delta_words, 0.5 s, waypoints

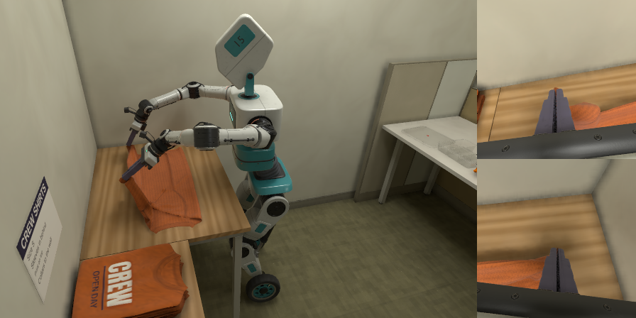R -607 891 1616, -48 87 1, 2 0 100, 2. L -472 799 1152, -75 64 -19, -24 0 97, 3. Base. Camera 1771, 1 52 85, 100 -2 0

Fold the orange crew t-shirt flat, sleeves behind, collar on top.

R left 2 down 2 near 1 close 2 L left 5 down 4 near 1 close 3 B500500500
